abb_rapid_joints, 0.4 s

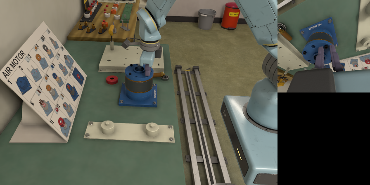R joints -6 35 -37 120 24 42 121, 459 -165 117, 0 0 -100, 13 99 0, 15. Torso joints 585. Base. Camera 463 624 574, 3 -81 -58, -100 -5 2
MoveAbsJ [-5.5,34.6,-36.7,119.9,24.3,42.4,121.0], vmax, fine, tool0;
g_MoveTo 15.1;
Set_torso [584.9];
Set_base [0.0,0.0,0.0];

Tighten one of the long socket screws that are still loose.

MoveAbsJ [5.0,29.6,-21.8,117.8,7.9,41.5,84.3], vmax, fine, tool0;
